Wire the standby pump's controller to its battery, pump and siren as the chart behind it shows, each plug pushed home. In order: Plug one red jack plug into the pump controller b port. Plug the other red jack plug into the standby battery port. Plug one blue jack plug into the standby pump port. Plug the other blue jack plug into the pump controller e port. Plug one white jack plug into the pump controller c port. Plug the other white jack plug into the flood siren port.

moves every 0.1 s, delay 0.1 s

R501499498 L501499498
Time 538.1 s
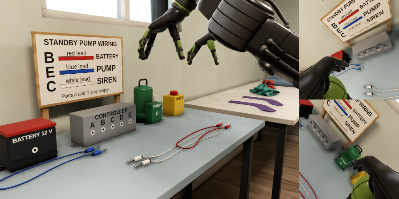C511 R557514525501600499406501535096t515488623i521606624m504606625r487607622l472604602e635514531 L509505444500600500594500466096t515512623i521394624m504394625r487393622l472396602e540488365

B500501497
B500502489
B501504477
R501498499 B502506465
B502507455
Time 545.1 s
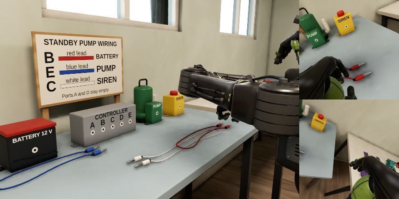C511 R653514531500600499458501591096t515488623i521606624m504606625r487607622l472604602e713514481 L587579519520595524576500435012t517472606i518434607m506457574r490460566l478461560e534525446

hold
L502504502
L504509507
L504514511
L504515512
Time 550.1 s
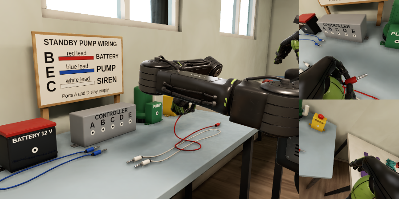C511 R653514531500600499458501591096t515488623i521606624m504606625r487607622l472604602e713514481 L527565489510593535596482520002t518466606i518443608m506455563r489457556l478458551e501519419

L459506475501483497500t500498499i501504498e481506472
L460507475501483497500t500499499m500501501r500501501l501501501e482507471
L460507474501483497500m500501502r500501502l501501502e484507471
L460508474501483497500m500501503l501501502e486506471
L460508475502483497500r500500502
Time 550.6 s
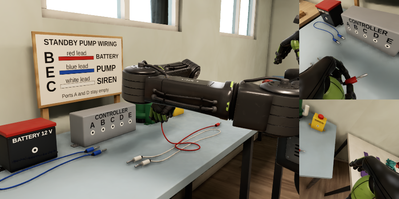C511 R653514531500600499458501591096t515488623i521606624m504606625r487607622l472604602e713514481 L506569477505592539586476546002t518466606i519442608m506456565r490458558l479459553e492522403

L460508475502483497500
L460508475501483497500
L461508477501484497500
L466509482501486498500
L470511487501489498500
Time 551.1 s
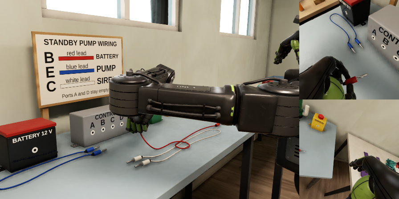C511 R652513531500600499458501591096t515488623i521606624m504606625r487607622l472604602e713514481 L485574465497591542566470569002t518466606i519442608m506456566r490458559l479460553e487527390

L478511495501493499500
L484510500500496500500
L491507502
L496505502e500499501
Re502498498 L499502501e500497501
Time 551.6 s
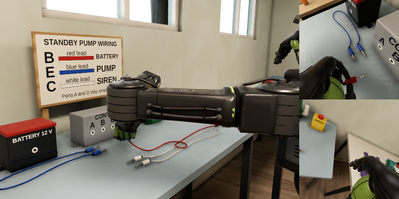C511 R652513531500600499458501591096t515488623i521606624m504606625r487607622l472604602e713514481 L477579465495591542561469573002t518466606i519442608m506456566r490458559l479460553e487528389

L500499500501500500500
hold
hold
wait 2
L501500500
hold
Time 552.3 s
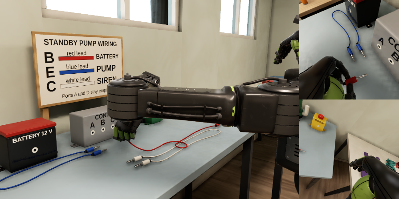C511 R652514531500600499458501591096t515488623i521606624m504606625r487607622l472604602e713513480 L477580465495590543561469573002t518466606i519442608m506456566r490458559l479460553e487528389

hold
hold
L497499501
L494499504
L489499507
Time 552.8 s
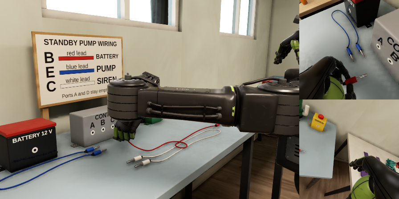C511 R652514531500600499458501591096t515488623i521606624m504606625r487607622l472604602e713513480 L476580466495590543561469573002t518466606i519442608m506456566r490458559l479460553e487528389

L486499508
L484499509
L485498509
L488498507
L492499505
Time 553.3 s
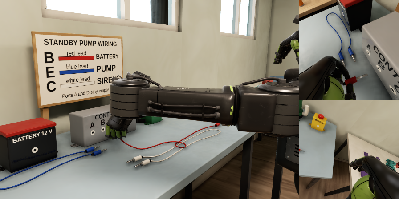C511 R652514531500600499458501591096t515488623i521606624m504606625r487607622l472604602e713513480 L467580471495590543561469573002t518466606i519442608m506456566r490458559l479460553e488528394

L496499502
hold
hold
L499499501500499500500
L497499503500498500500
L495500505500497500500
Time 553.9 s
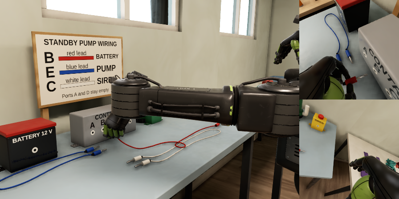C511 R652513531500600499458501591096t515488623i521606624m504606625r487607622l472604602e713513480 L466580472495590542560469574002t518466606i519442608m506456566r490458559l479460553e489528396

L495500505500497500500
L495499505
L495498504
L496499503
L496499503
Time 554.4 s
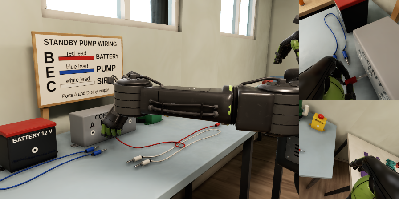C511 R652514531500600499458501591096t515488623i521606624m504606625r487607622l472604602e713513480 L463580475494590542558469575002t518466606i519442608m506456566r490458559l479460553e490528399

L496499502
L497498502
hold
hold
L500499499
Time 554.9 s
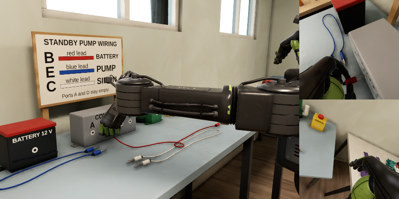C511 R652514531500600499458501591096t515488623i521606624m504606625r487607622l472604602e713513480 L462580477494590542558469575002t518466606i519442608m506456566r490458559l479460553e490528401

hold
Lt500498499i501505497m500500501r500501500l500500501
L500499500t500495498i501507496m500499500
L500499501t500494497i501509495m500499498r500500498l500499499
L499499502t500493497
L497499502m500500498r500499498l500499498
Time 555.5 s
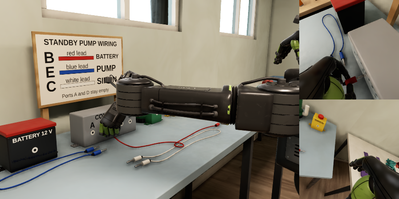C511 R653514531500600499458501591096t515488623i521606624m504606625r487607622l472604602e713513480 L461580477494591542558469575002t517466606i518443608m506455565r490458558l478459552e491528401

L496498503m500500498r500499498
L495498504t501492496i502509495
L494499505t502490495i502511494
L494499506t502489494i503512493
L494499505t502487494i503514492
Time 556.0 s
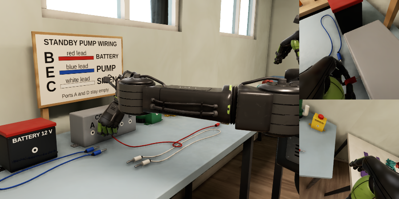C511 R653514531500600499458501591096t515488623i521606624m504606625r487607622l472604602e713513480 L459580479494591542558469576001t516465605i518443607m506455563r490457556l478458551e492529404

L493498506t502486493i503515491
L491499507t503485493i503517490
L491499508
L492499508i503517490
L493498506t504485492
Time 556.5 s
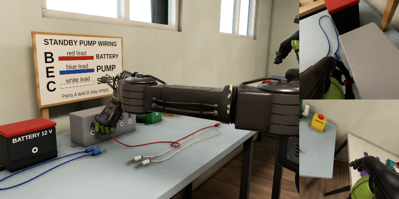C511 R653513531500600499458501591096t515488623i521606624m504606625r487607622l472604602e713513480 L457580481494591542557469576001t515465605i519443607m506455563r490457556l478458551e493529407

L495498505
hold
hold
L497499502t504489494i503513493
L499499500t501496498i501505498
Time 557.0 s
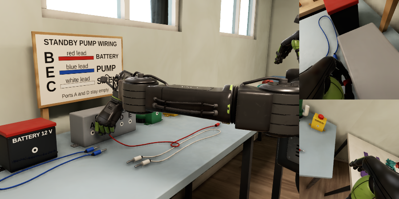C511 R653513531500600499458501591096t515488623i521606624m504606625r487607622l472604602e713513480 L457580481493591542558469576001t515465605i518443608m506455563r490457556l478458551e493529407

Re500500500 L499499500t500501500i500499500e499496499
Lt500503501i500498500
Lt500505500i500496499
L500500499t501507500i499493499m500501505r500501502l501502502
Lt502505501i499493500m500502507r500502506l500501503
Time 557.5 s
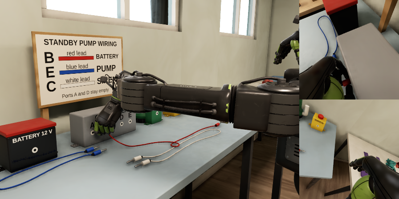C511 R652514531500600499458501591096t515488623i521606624m504606625r487607622l472604602e713513480 L456580482494590542558469575009t515471606i518437607m506456564r490458557l478459552e493528407

Lt502502501i499497501m500501507r500501504l501502506
Lm500500506
Li500501500r500500502l500500503
Lm500500503l500500502
Lr500500502
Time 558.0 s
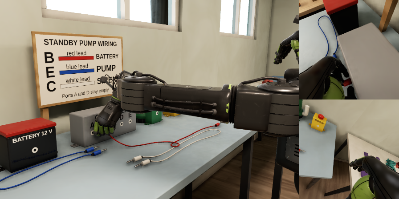C511 R653514531500600499458501591096t515488623i521606624m504606625r487607622l472604602e713513480 L456580481494590542558469575012t517473607i517434608m506457574r490459564l478461559e493528406

Lr500500502
Lr500500502l501500501
L500498499
L500495498r500501501
L502491496r500501501
L504486494
L508482490r500500501
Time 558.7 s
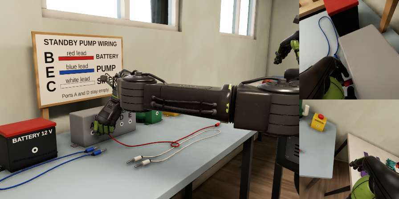C511 R652514531500600499458501591096t515488623i521606624m504606625r487607622l472604602e713513480 L457578480494590542558469575012t517473606i517434608m506457574r490460565l479461560e492527405

L515477486
L523475484500501500500
L531476487499504500500
L539481494499507501500
L545487506499512502500e502492504
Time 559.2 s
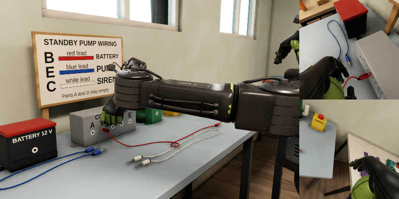C511 R652513531500600499458501591096t515488623i521606624m504606625r487607622l472604602e713513480 L471565474495591542562470572012t517472606i517434608m506457574r490460566l479461560e490523397

L549492516498517503500e506491515
L553494523497520503500e509493522
L554496526497521503500e511496525
L553497526498521503500e514495529
L553497526498521504500e516495529
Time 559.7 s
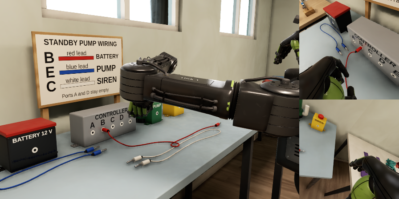C511 R653514531500600499458501591096t515488623i521606624m504606625r487607622l472604602e713513480 L500562486504592538586477546012t517472606i517434608m506457574r490460566l479461560e495519409

L553496526498521504500e518496530
L553498526498521504500e520497530
L552500526499521503500e522496529
L553502526500521503500e524498529
L553504526501521504500e525500528
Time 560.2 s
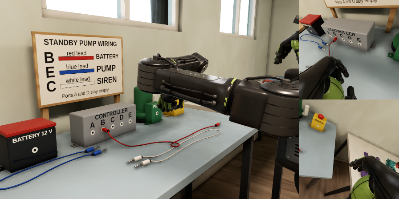C511 R653514531500600499458501591096t515488623i521606624m504606625r487607622l472604602e713514480 L526562500511594533598484513012t517472606i517434608m506457574r490460566l479461560e506517426

L552507525501521504500e526501526
L552508525501521504500e528501525
L551508525502521504500
L552508526502521504500
L551509525502521504500
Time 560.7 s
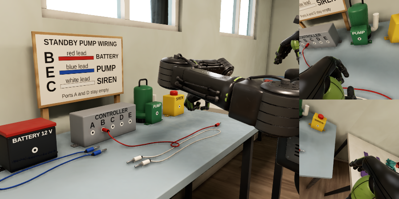C511 R653514531500600499458501591096t515488623i521606624m504606625r487607622l472604602e713513480 L559567516516595528595494469012t517472606i517434608m506457574r490460566l479461560e522519440

L548511523502521504500e530506518
L541515520502519503500e526506514
L529518514502515502500
L517519508501511501500
L507515503501506501500
